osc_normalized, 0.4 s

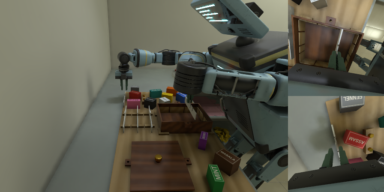R 645 -366 97, 0 -2 -100, -100 0 0, 19. L 276 -85 132, 0 -3 -100, -100 0 0, 3. Base. Camera 558 754 511, -4 -92 -39, -100 4 2

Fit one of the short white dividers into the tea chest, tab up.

[0.000, 0.000, 0.000, 0.000, 0.000, 0.000, 0.65, 0.000, 0.007, -0.050, -0.014, 0.000, 0.000, 0.93, 0.000, 0.000, 0.000]
